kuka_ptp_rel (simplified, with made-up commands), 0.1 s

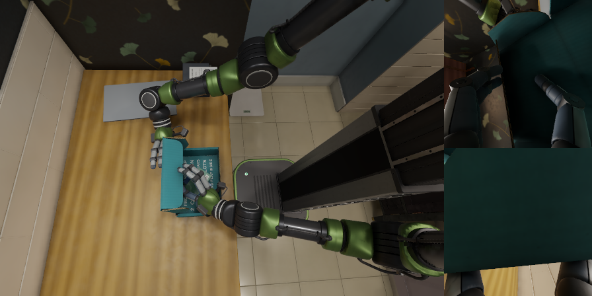R joints 0 26 42 50 -87 -101, 551 -1 982, -9 100 2, 20 0 98, 126, tips 0 -75 145, 12 74 146, -12 75 146. L joints -14 -19 97 28 -19 -65, 501 28 1020, 71 -70 11, 41 28 -87, 54, tips 0 38 146, 12 -33 146, -12 -34 147. Torso joints 789. Base. Camera 429 175 1675, -8 -33 -94, -100 5 7

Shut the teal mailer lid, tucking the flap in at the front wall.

R: PTP_REL {A1 0.00, A2 -0.07, A3 0.12, A4 0.00, A5 -0.03, A6 0.03}
L: PTP_REL {A1 0.99, A2 -1.27, A3 2.78, A4 1.19, A5 -3.18, A6 -0.32}
L: GRIP(43.3)
L: SET_thumb({thumb_x 0.0, thumb_y 3.6, thumb_z 0.4})
L: SET_index({index_x 0.0, index_y -2.5, index_z 0.2})
L: SET_middle({middle_x 0.0, middle_y -3.4, middle_z 0.4})
